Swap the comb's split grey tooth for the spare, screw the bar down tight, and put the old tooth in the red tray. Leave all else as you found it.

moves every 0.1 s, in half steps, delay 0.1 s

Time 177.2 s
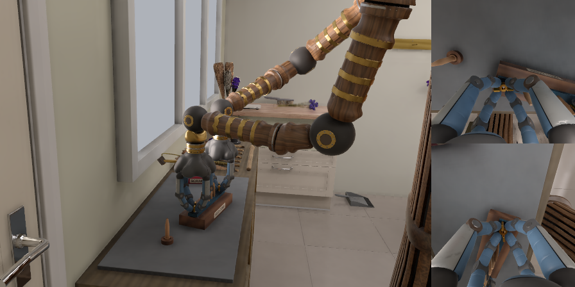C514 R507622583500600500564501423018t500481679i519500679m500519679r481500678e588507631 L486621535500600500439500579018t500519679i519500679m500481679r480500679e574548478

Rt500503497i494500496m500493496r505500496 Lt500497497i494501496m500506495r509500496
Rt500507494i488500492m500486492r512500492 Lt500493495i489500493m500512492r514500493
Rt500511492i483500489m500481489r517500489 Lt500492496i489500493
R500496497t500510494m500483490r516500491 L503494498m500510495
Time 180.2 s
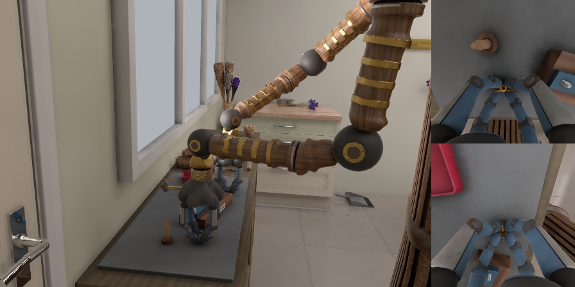C514 R517634608500600500564500423017t500482678i519500678m500519679r482500678e600508638 L491634509500600500439500579018t500519678i518500678m500482678r481500679e583552459

Rt500497500i503500500m500503500r497500500 Lt500502500i503500500m500497500r498500500
R502496499t500498500i502500500 Li503500500r498500500
Rt500498501i502500501m500503501r497500501 Lt500502500i503500500m500497500r498500500
Rt500498501i502500501 Li503500501m500498501r498500500
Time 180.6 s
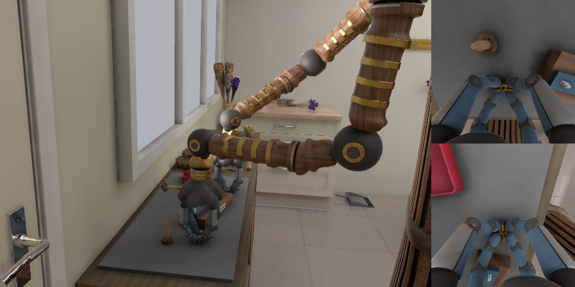C514 R517634608500600500564500423023t500479678i521500678m500521678r479500678e600508638 L491634509500600500439500579023t500522678i521500678m500479678r479500679e583552459

Ri502500501r498500501 Lt500502501m500498501r498500500
hold
Rm500501500 Lm500499500
Rt500499500
Ri501500500r499500500
R502496499t500497500i503500500m500503500r497500500 L502496499t500501500i502500500m500499500r499500500
R502484499t500491500i509500500m500508500r491500500 L502484499m500499500
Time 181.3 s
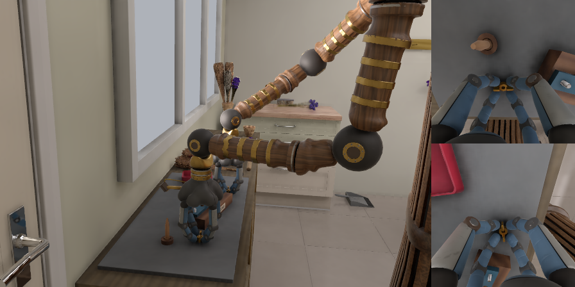C514 R517634608500600500564500423028t500476678i524500679m500524679r476500679e600508638 L491633509500600500439500579028t500524679i524500679m500476679r476500679e583552459

R500466497t500486500i514500500m500514500r486500500 L500466497i501500500
R499440496t500486500i515500500m500515500r485500500 L499442496500506500500
R500420493500502500500 L495424496500516500500
R495414479500504500500e493462525 L483426497500540500500
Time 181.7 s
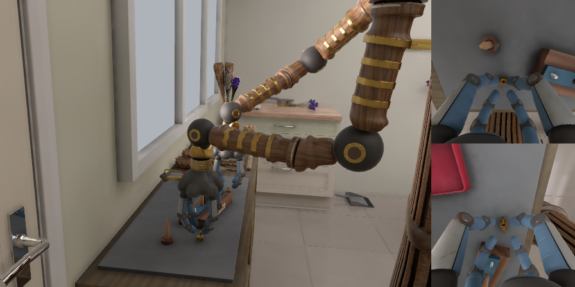C514 R516622608500600500564500423058t500461678i538500678m500539678r462500678e602503643 L490622509499600500443500582029t500525679i525500679m500476679r476500679e583552458

R487420460500506500500 L472438495499564498500
R475440437500510500500 L465462492499578498500
R467462418499514498500 L461480490500582500500
R463480406499516498500 L463492492500582500500
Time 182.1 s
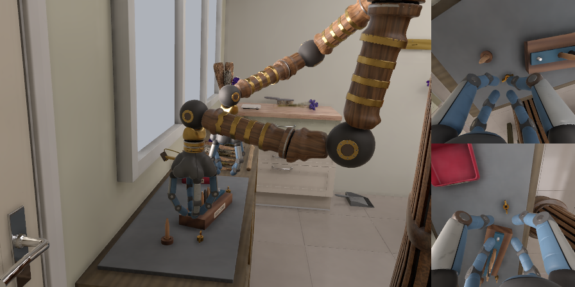C514 R511609596499600500558500418061t500460678i541500678m500541679r459500678e596500642 L483613508500600500495500600030t500525679i525500679m500476679r476500679e579551464

R464492403500518500500 L464498491500582500500e473492538
R464498403500518500500 L464498491500584500500e472492537
R462498404500516500500e438512439 L465498492500588500500
R465498408500516500500e441510436 L463498492500588500500
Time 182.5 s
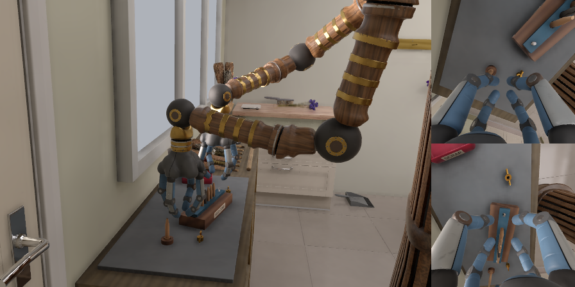C514 R503608575500600500547500412061t500460678i541500678m500541679r459500678e584504630 L475612506500600500556500583030t500525679i525500679m500476679r476500679e573549470

R468498415501516502500e448510439 L464498494500586500500
R476500434501512502500 L469498495500572500500
R485498454498506501500 L478498496501554502500
R494498477498504501500 L490498497501530502500
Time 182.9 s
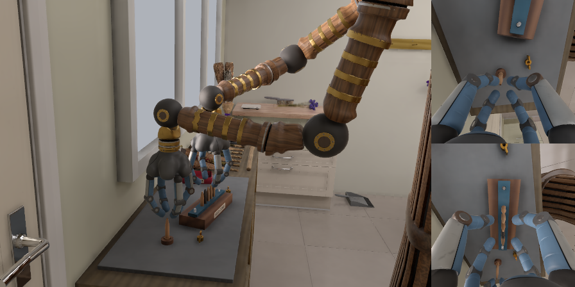C514 R497608561501600501539500408061t500460678i541500678m500541679r459500678e577505621 L468613505501600500589499546030t500525679i525500679m500476679r476500679e568548473

L499496498
L503496500498502501500
hold
hold
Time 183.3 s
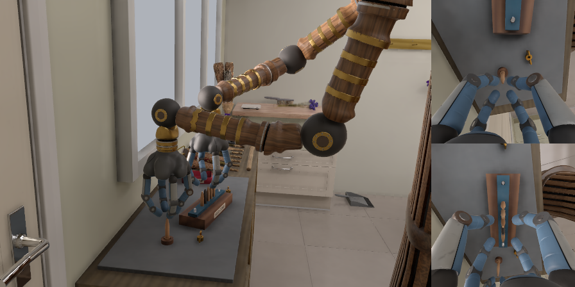C514 R497608559500600500537500407061t500460678i541500678m500541679r459500678e575506619 L467612505500600500593500537030t500525679i525500679m500476679r476500679e567547473

hold
R502514499 L501508502
R503530498 L501518502
R503544498 L503528500
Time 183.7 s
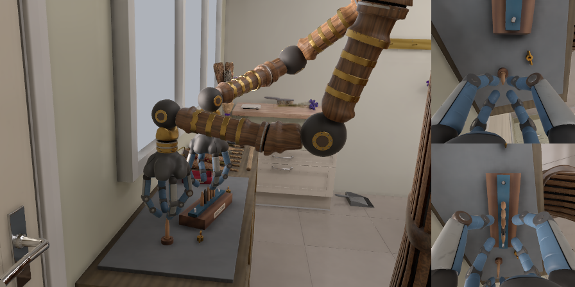C514 R496610559500600500537500407061t500460678i541500678m500541679r459500678e575506619 L467614505500600500593500538030t500525679i525500679m500476679r476500679e567547474

R502550499 L504534499503500500500
R503550500 L502532499
R503546500 L502526499
R504536499 L503518500
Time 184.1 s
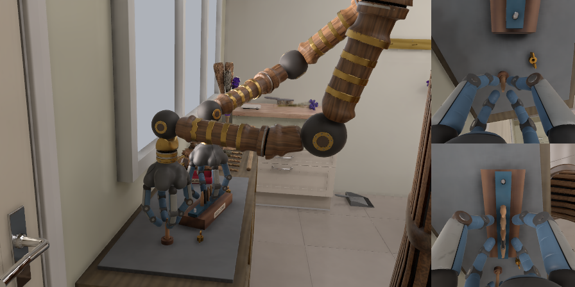C514 R496623559501600500538500407061t500460678i541500678m500541679r459500678e576511613 L467622505500600501593500538030t500525679i525500679m500476679r476500679e567547473

R503526500 L503514500
R503512500 L502506499
hold
Ri500500501r500500501
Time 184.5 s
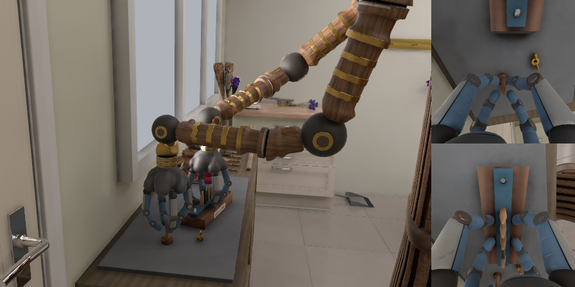C514 R496626559500600500538500407061t500460678i540500678m500541678r460500678e576513611 L467624505500600501593500538030t500525679i525500679m500476679r476500679e567547473

Rt500501500i497500500m500497500r503500500 Lt500497500i497500500m500502500r502500500
Rt500505498i492500497m500492497r508500497 Lt500495500i495500500m500504500r504500500
Rt500509497i486500495m500486495r514500495 Lt500495500m500505500r504500500
Rt500509497i487500495m500487495r513500495 Lt500495500i495500500m500505500r505500500
Lt500495500i495500500m500505500r505500500
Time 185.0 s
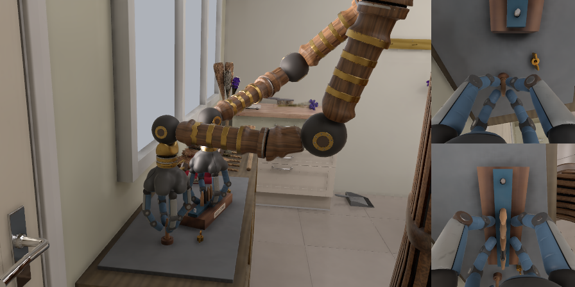C514 R496626559500600500537500407048t500465677i533501676m501533676r467499676e576513611 L467624505500600501593500538021t500520679i521500679m500479679r479500679e567548473

Ri493498498m498494498r507502498 Lt500495500i495500500m500505500r505500500
Rt500505498m497495498r506503498 Lt500494500i494500500m500505500r505500500
Ri494497498 Lt500494500i494500500m500505500r505500500
Rm496495498 Lt500494500i494500500m500506500r505500500
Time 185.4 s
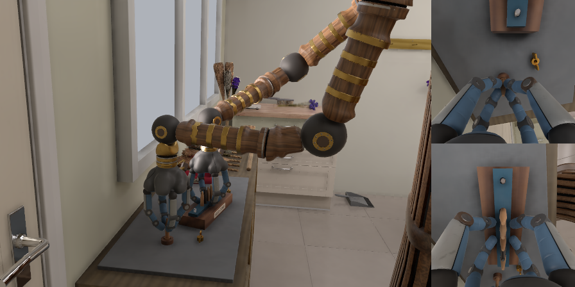C514 R496626559500600500538500407046t500466677i532502676m502531675r468498676e576513611 L467624505500600501593500538010t500514680i515500679m500484679r484500679e567548473

Lt500498499i498500499m500503499r502500499
Ri494496497r506504497 L503500500t500495496i493500495m500509495r507500495
Lt500491494i487500492m500514491r513500492
Ri494495498r506505498 Lt500488492i484500490m500517489r516500490
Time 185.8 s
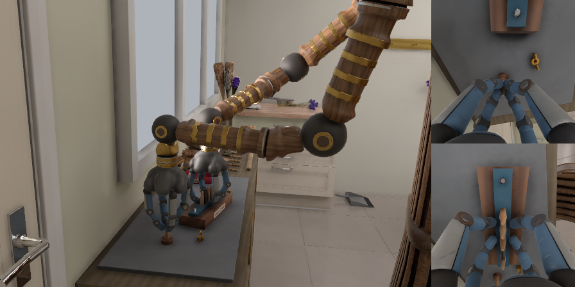C514 R496626559500600500538500407046t500466677i531501676m502531675r468498676e576513611 L467624505500600501593500538008t500513679i513500679m500485680r485500679e567548473

Lt500489493i485500491r515500491
Lt500489494m499516491
Lr514500492
Ri494494497m495495498
Ri495493498m495496499r506506498 Lt500490494i487500492m499515491
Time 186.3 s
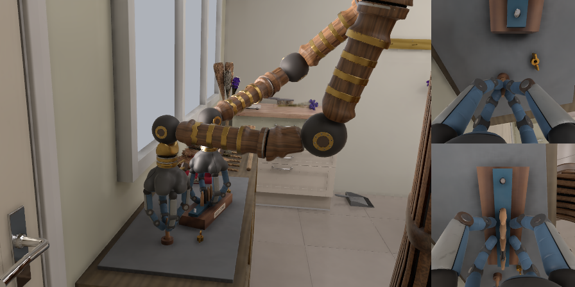C514 R496626559500600500537500407046t500466677i532501676m502531675r468498676e576513611 L467624505500600501593500538007t500512679i512500679m500486679r486500678e567548473

Rt500504499i497493499m495498500r504506499 L502490499t500491495i488500493m499513492r512500493
Rt500503499i498493499m495499500r503506499 L502480499t500492495i490500494m499512493r511500494
Rt500502499m494499500r502506499 L503472500t500493496i490500495r510500495
R502500499t500502499i499494500 L503464500i491500495m499511494r509500495
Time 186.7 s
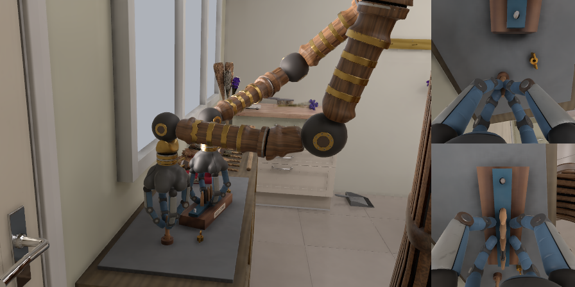C514 R496626559500600500537500407046t500466677i532501676m502532676r468499676e576513611 L467621505500600501593500538007t500512679i513500679m500485679r486500678e567548473

R502490499m494500500r502506499e491490501 L502456499
R503478500i499495500 L500452500m499510494
R503464500t500501500i500497500m497500500r500504500 L500460500t500494497i492500496r508500496
R503450500i498503499m502498499r502499499 L503472500m499510495
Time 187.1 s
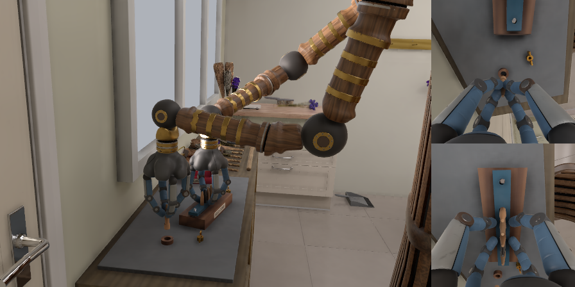C514 R496623559500600500537500407046t500467676i533497677m498533677r466501677e576511613 L467612505500600501593500538007t500512679i513500679m500485679r486500679e567548473

R502440499 L504484499
R503448498
R503472500t500501500i498501500m500498500r503499500
Rm500498500
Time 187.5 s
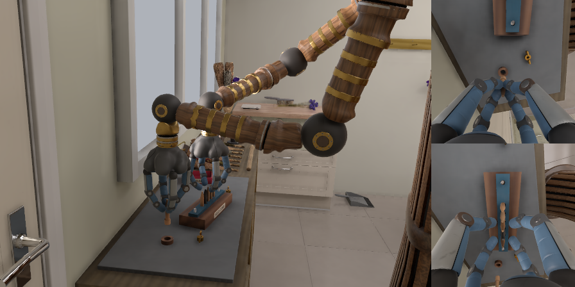C514 R497612559500600500537500407045t500467677i531500676m500532676r469500676e576508618 L467609505500600501593500538008t500512679i513500679m500485679r486500679e567547473

Rt500498502i503500503m500503503r496500503 L500500500
Rt500503502i498500503m500498503r501500503
Rt500507502i500500502m500495502r500500502 Li492499496
Rt500504501i496500501m500497501r503500501
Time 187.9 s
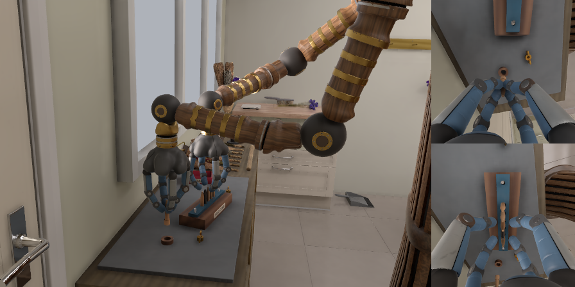C514 R496612559500600500537500407044t500468679i532500679m500532679r468500679e576508618 L467610505500600501593500538008t500512679i513500679m500485679r486500679e567547473

Rt500505500i495500500m500496500r505500500
Rt500501500i498500500m500499500r502500500
R503504500t500499500i501500500m500501500r499500500
R503516500t500493500i507500500m500507500r493500500
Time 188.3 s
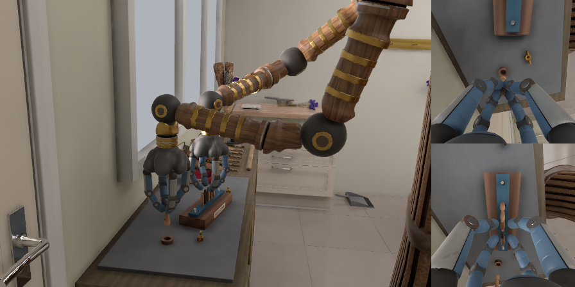C514 R497612559500600500537500407035t500473679i528500679m500528679r472500679e576508618 L467609505500600501593500538008t500512679i513500679m500485679r486500679e567547473

R503530498t500488500i511500500m500511500r489500500
R503540498t500489500i511500500m500511500r490500500
R503540500
R503536500
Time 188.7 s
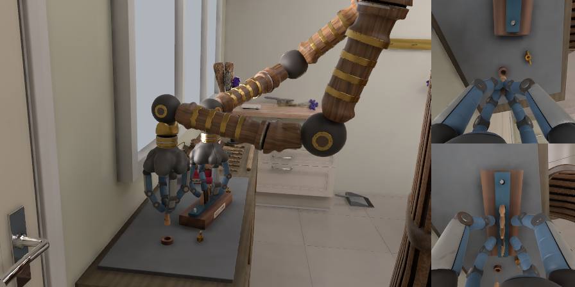C514 R497621559500600500537500407059t500460679i539500679m500539679r461500679e576511614 L467610505500600501593500538008t500512679i513500679m500485679r486500679e567547473

R502530499
R502522499
R503512500
Rt500501500i499500500m500499500r501500500
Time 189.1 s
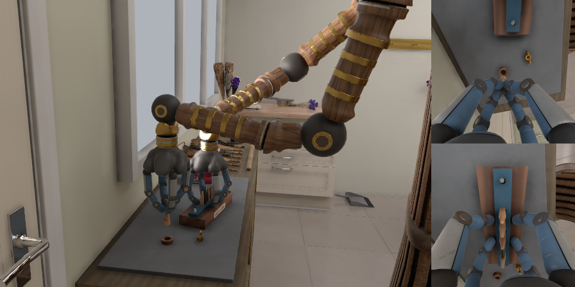C514 R496626559500600500537500407061t500460679i541500679m500540679r460500679e576513611 L467609505500600501593500538008t500512679i513500679m500485679r486500679e567547473

Rt500506500i493500500m500494500r506500500
Rt500512500i488500500m500488500r512500500
Rt500512500i488500500m500488500r512500500
Rt500501499i498500499m500498499r501500499
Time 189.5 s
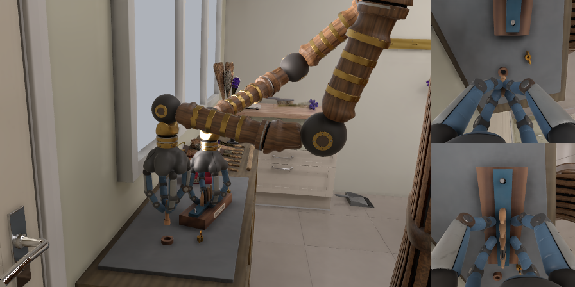C514 R496625559500600500537500407049t500466680i535501679m500535679r466500679e576513611 L467609505500600501593500538008t500512679i513500679m500485679r486500679e567547473

R504506499t500503496i494499495m499493495r504501496
Rt500507495i489498493m499488493r509502494
Rt500509496i488498494m499487494r511502495
Rt500508497i490497496m498490496
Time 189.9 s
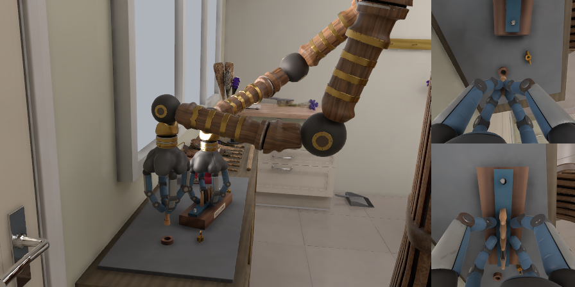C514 R496626559500600500538500407045t500467678i532502677m502532677r468499677e576513611 L467610505500600501593500538008t500512679i513500679m500485679r486500679e567547473

Rt500507497m496492497
Rt500508497i491496497r509504496
hold
Rt500506497i493495497m495494497r507504497 Lm498511494
Rt500505498i495494498m495495498r505505498
Rt500504498i496494498m494496498
Rm494497499r504505499
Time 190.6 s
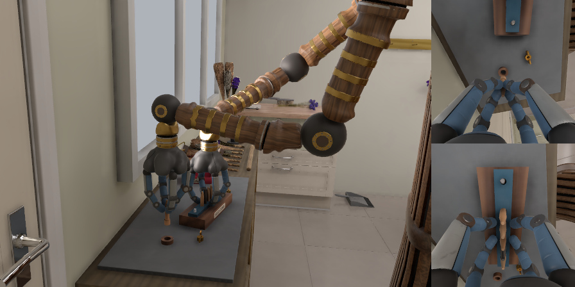C514 R496626559500600500538500407045t500467678i532502677m502532677r468498677e576513611 L467610505500600501593500538008t500512679i513500679m500485679r486500679e567547473

R504500499i497493499r504505498
R504498499m494497499
R504494499t500504498i497494499r504506498
R503490500t500504499i497494499
R503488500m494497499r503505499
R503490498
